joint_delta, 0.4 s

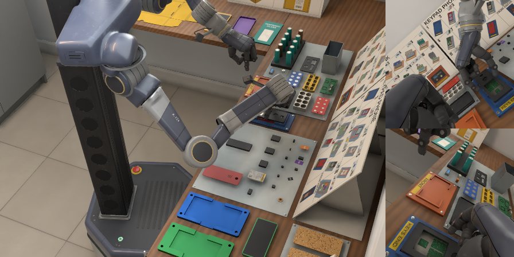R joints 25 53 -62 77 77 -77 -30, 491 -8 798, -19 8 -98, 32 95 2, 31, tips 15 15 124, 15 78 125, 6 44 74, -10 40 63, -22 40 57. L joints 69 75 -104 136 26 -53 57, 411 115 879, 28 -14 -95, -85 42 -31, 0, tips 21 -44 81, 17 -47 124, 6 -44 74, -10 -40 66, -22 -38 59. Torso joints 480. Base. Camera 439 -1351 1992, -11 72 -69, 99 10 -6

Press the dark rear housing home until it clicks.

R499507505498505494500499t500500500i500500500m500501499r500500503l500500502 Lt500500500i499499501m500500500r500500501l500500500
